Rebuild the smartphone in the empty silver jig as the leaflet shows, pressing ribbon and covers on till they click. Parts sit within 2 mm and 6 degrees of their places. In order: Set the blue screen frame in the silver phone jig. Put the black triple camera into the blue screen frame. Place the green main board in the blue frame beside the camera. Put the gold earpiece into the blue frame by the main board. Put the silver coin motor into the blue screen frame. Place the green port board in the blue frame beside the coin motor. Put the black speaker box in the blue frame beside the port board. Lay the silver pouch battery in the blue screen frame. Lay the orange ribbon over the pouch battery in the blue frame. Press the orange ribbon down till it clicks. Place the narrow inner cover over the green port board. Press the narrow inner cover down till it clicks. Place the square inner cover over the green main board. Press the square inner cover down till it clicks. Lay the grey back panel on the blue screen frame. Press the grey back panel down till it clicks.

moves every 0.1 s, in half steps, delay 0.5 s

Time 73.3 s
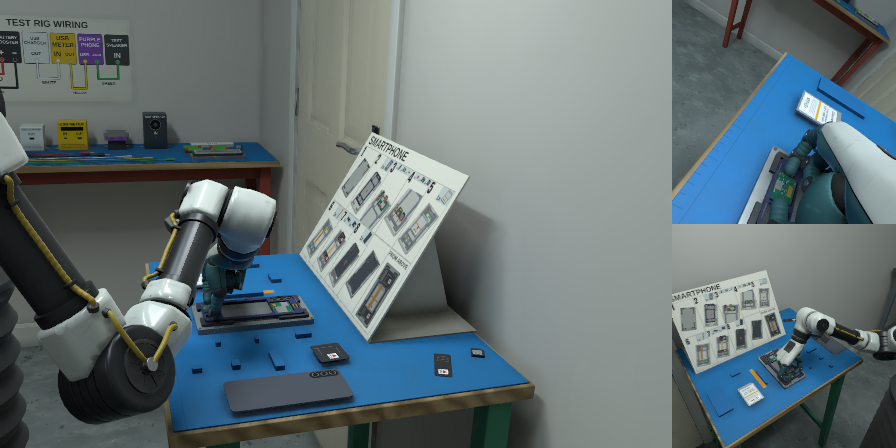C516 R453614507485599496469499595014t517526607i517566608m506545563r490543556l478541551e443593417

hold
hold
Rt500503499i501496499
Rt500499500i500499500
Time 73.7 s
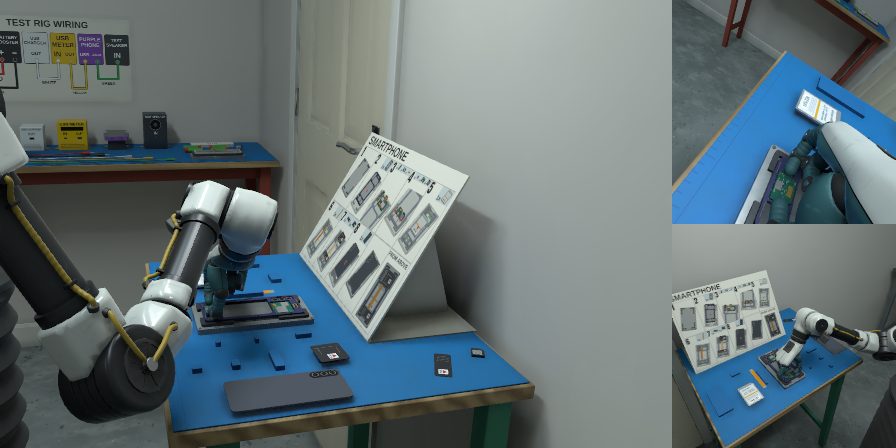C516 R453614508487599496469500595014t517526607i517566608m506545563r490543556l478541551e443593418

Rt500498500i500502500
Rt499495500i499505500
Rt499494500i499508499m500499503r500499502l500499501
Rt499495500i499507499m500499506r501497503l501497503
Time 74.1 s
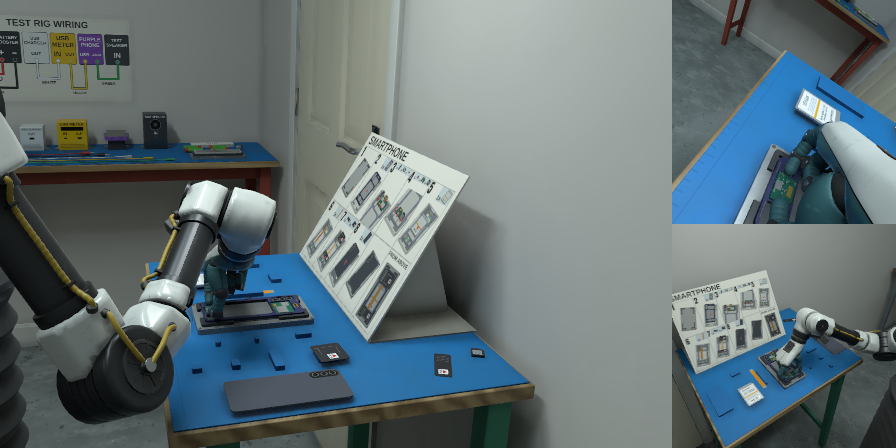C516 R453614508487599496469500595014t517526607i517566608m506545563r490543556l478541551e443593417

Rt500499499i500503499m500500506r500498506l501498505
Rm500500506r500499504
R497496500i500499500m500500505r500500503l500500502
R497494500t500501500m500499504r500500502l500500502
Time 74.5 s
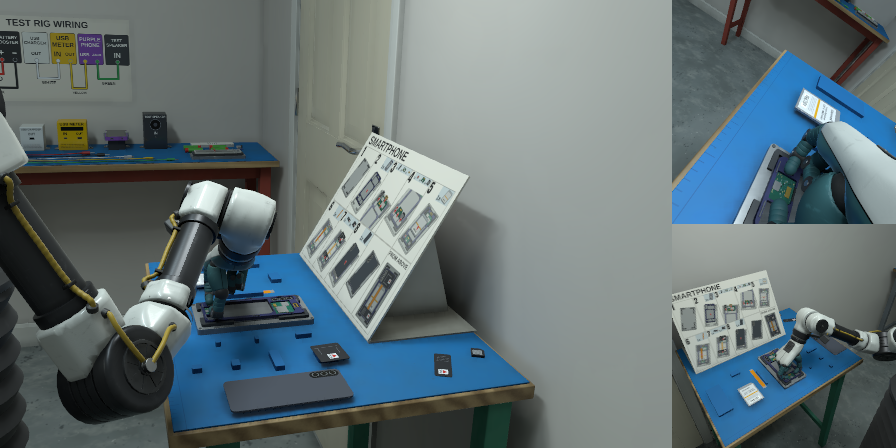C516 R453614508487599496469500595019t517523607i517569608m506545563r490542556l478541551e443593417

R498492499501500498500r500500502
R498488496r500500502
R498486496m500500501r500500502l501500502
R499486494r500500502
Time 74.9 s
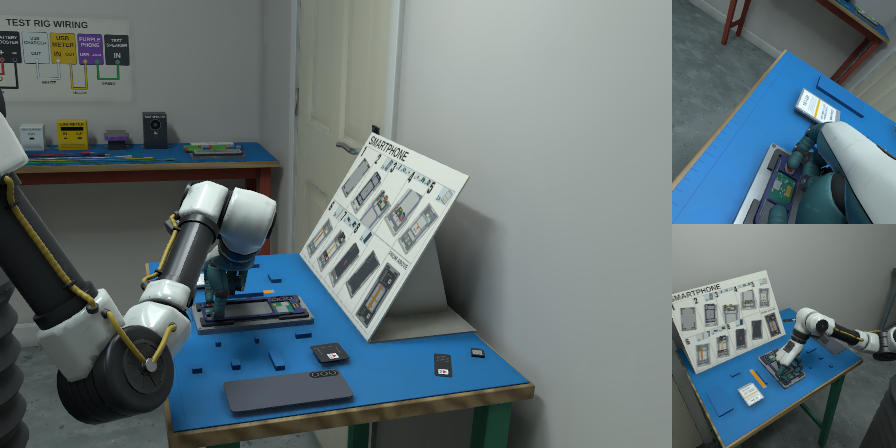C516 R453614508487599496469500595024t517520606i517573607m506544571r490540562l479539556e443593417

R499488494
R498490496l500500501
hold
R498496499
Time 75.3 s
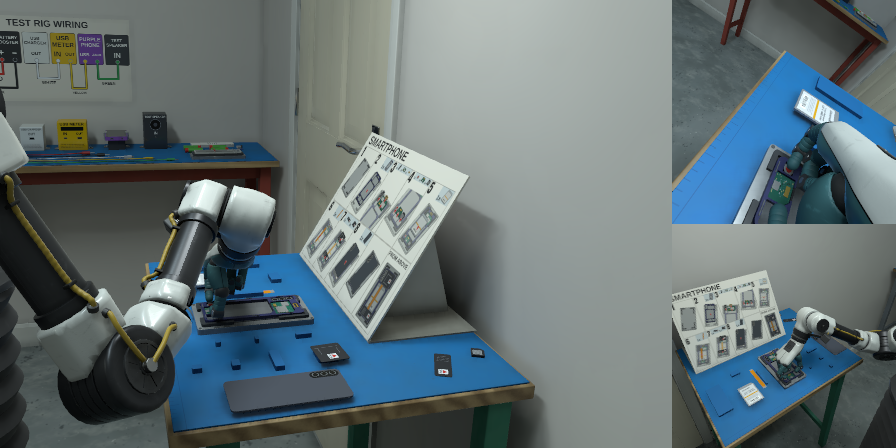C516 R453613507487599497469499595022t517521606i517573607m506543574r490540564l478539558e444592417

hold
hold
hold
R516496490499500502500t500502500i500498500
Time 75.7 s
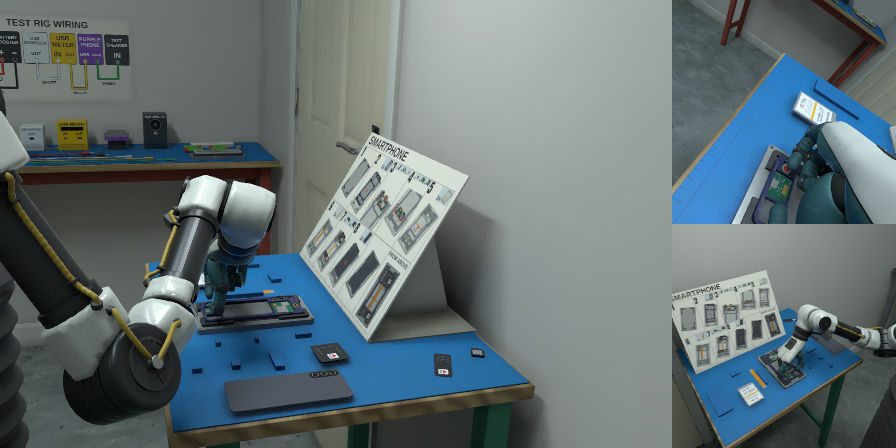C516 R454611506487599497469499595022t517521606i517573607m506543574r490540566l479539559e446591415

R536494478t500504499i500496499m500500498r500501498l500501498
R563494461498500506500t500501500i500499500m500500499r500501500l500501500
R583496449497498510500t500503499i500497499m500500499r500500499l500500499
R596494442497498513500t500499501i500501501m500500501r500500501l500500501
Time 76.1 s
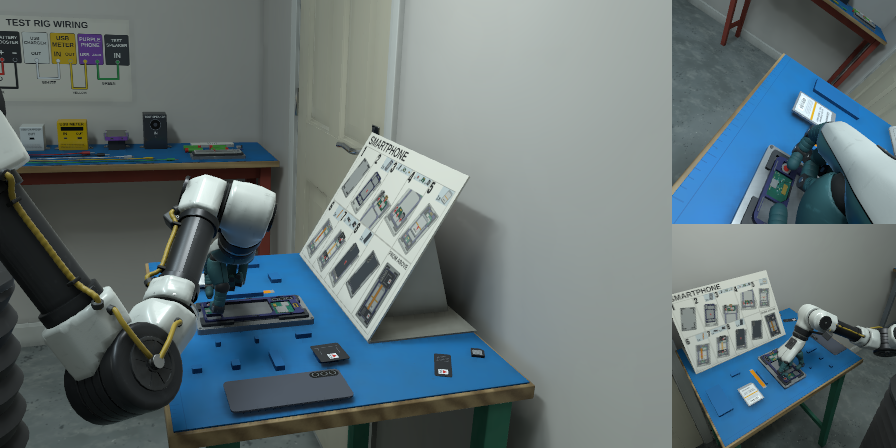C516 R454611506487599497469499595022t517521606i517573607m506543574r490540566l479539560e446591415

R598492443497500513500
R599490442497502510500r500500501
R599490442496502507500
R596492442497510503500
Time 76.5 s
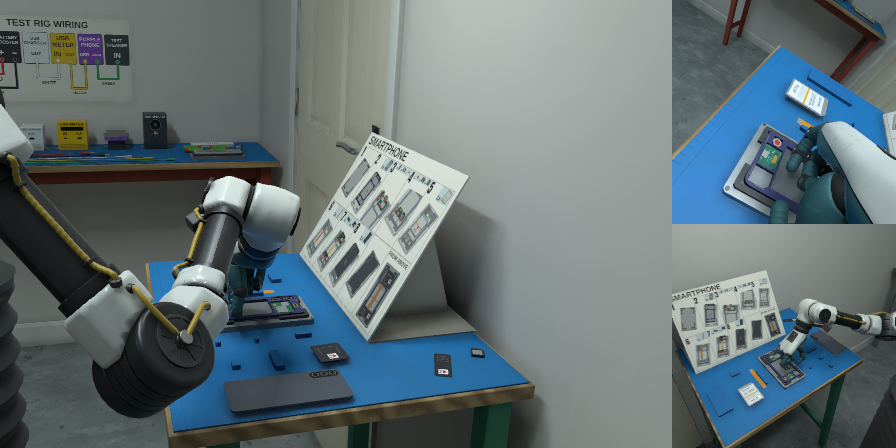C516 R467610498483598494468500595018t517524606i517570607m506543573r490541565l479539559e462576404

R595492441498518496500
R595492443497524487500
R599494452498530480500
R600496466499532476500
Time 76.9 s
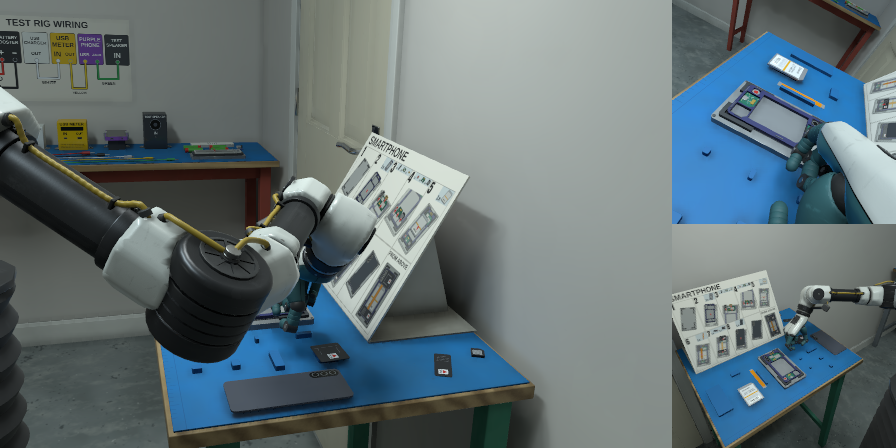C516 R488609486475597492468500595019t517523607i517571608m506543574r490541566l478539560e474555397

R600496481499534473500
R601498500498534470500
R600500514500534469500
R595504529500532469500
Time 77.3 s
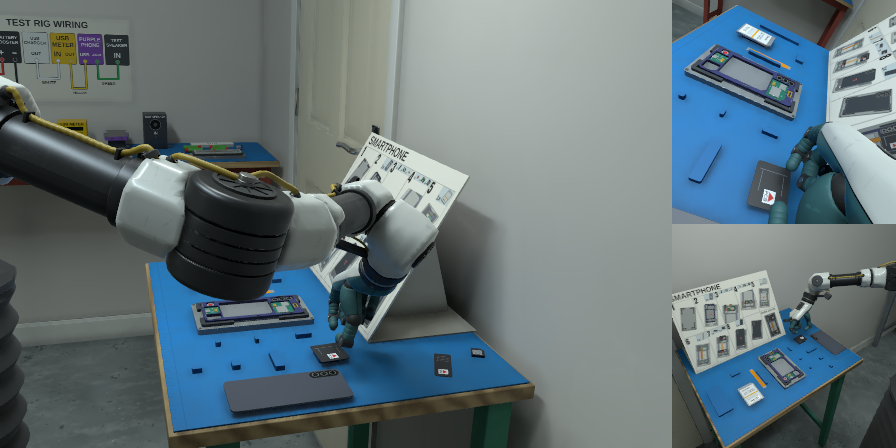C516 R511609474481598495486502599019t517523607i517571608m506543574r490540566l478539560e479538392

R591504541498530470500
R580506547499524476500
R564504545500518482500
R545502534497512487500
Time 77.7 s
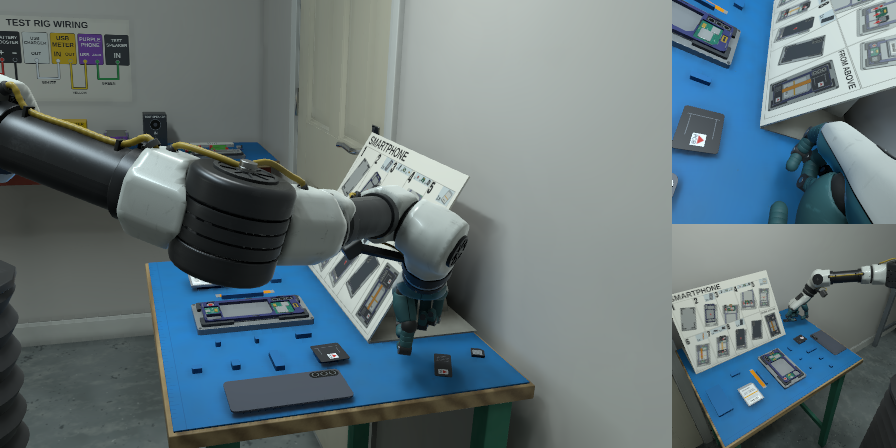C516 R534609473501600497512503599019t517523607i517571608m506543574r490540566l478539560e477545394

R524498522498506493500
R506496512
hold
hold
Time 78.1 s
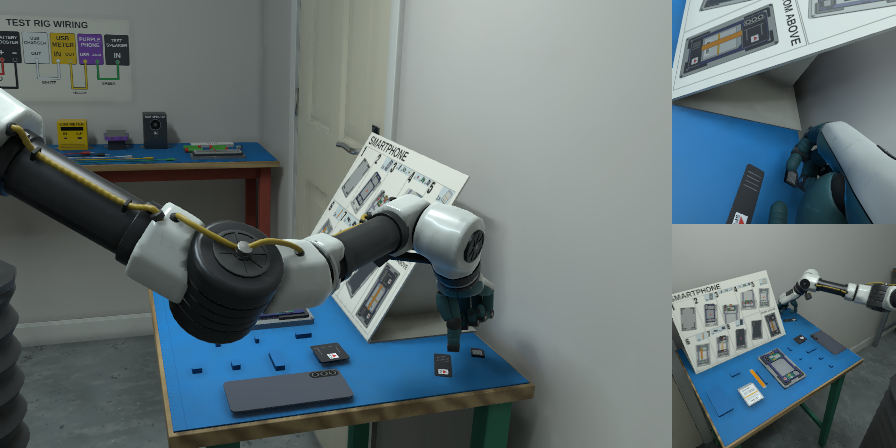C516 R554610481517598495530500595019t517523607i517571608m506543574r490540566l478539560e474562414

R497496500
R497496500
R497496500
R505500504
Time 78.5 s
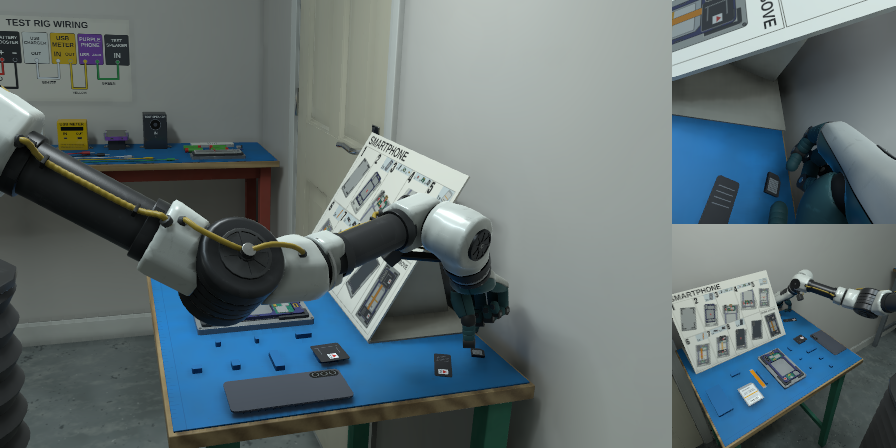C516 R557611483519598493533500595019t517523607i517571608m506543574r490540566l478539560e473563422

R510506510
R507518511
R502526507
R499522502
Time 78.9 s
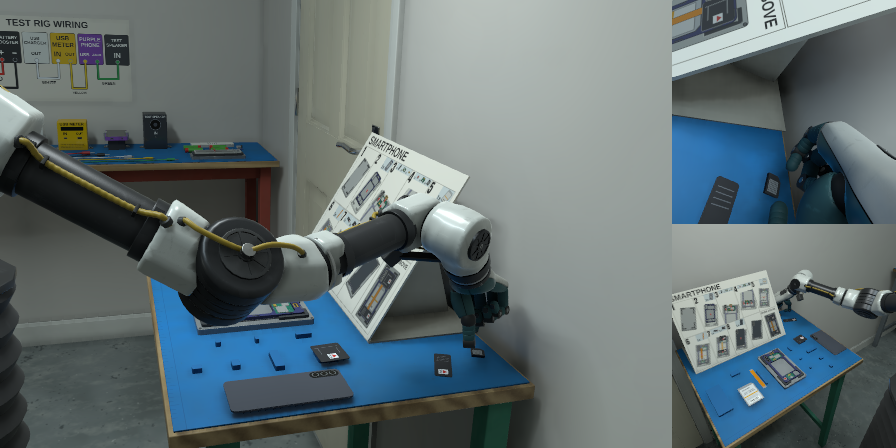C516 R558611484520598493533500595019t517523607i517571608m506543574r490540566l478539560e473563423

R498512499
R497504497
hold
hold
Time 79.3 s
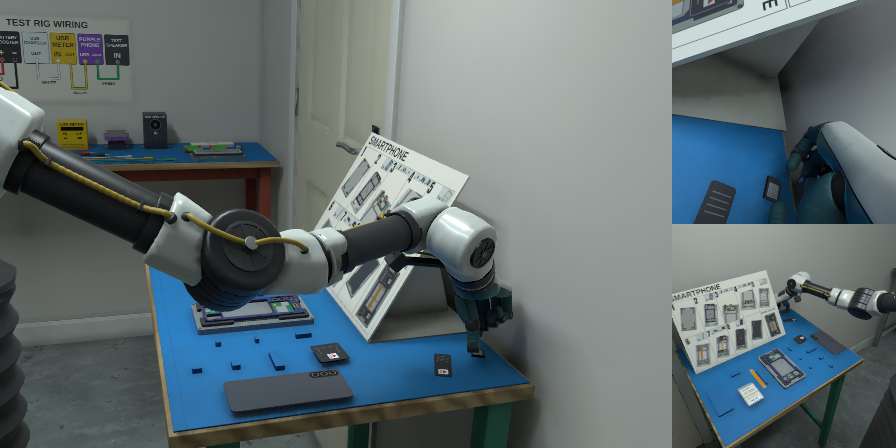C516 R560615486519598493533500595019t517523607i517571608m506543574r490540566l478539560e473562431

hold
hold
hold
R493494496
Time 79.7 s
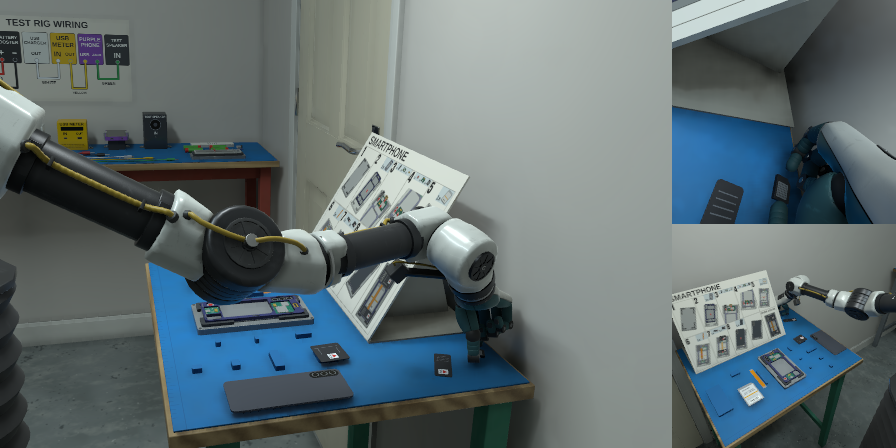C516 R560618486520598493533500595019t517523607i517571608m506543574r490540566l478539560e472562432

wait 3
Rt501505500i501495500
R496496499
Ri500495500
Rt500502500i500495500
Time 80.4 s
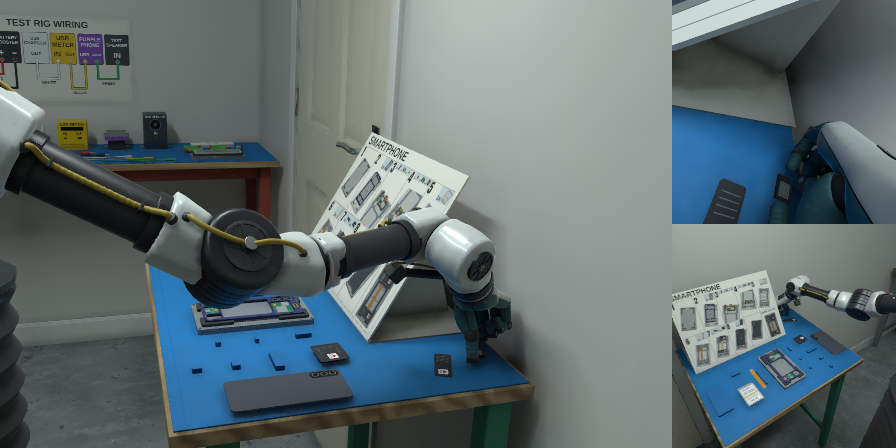C516 R560618486519598493533500595019t517523607i517571608m506543574r490540566l478539560e472562431

Ri500495500
Rt500502500i501495500
Rt500503500i501495500
Rt500501499i500498499
Rt500503498i500496497m500500498r500500498l501500498
